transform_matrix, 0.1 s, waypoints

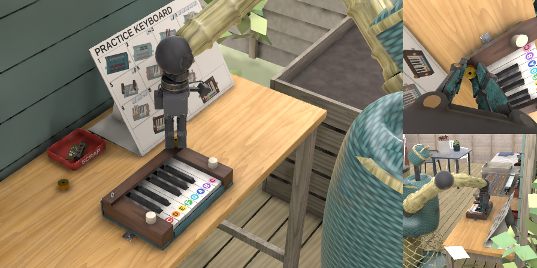R 603 52 84, 1 1 -100, -65 76 0, 23. Camera -189 1018 1049, 47 -64 -61, -80 -60 0
matrix: -0.760 -0.650 0.009 0.603 -0.650 0.760 0.013 0.052 -0.015 0.004 -1.000 0.084; gripper: 0.023

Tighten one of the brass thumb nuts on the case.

matrix: -1.000 -0.015 -0.005 0.602 -0.016 1.000 0.009 0.051 0.005 0.009 -1.000 0.083; gripper: 0.000
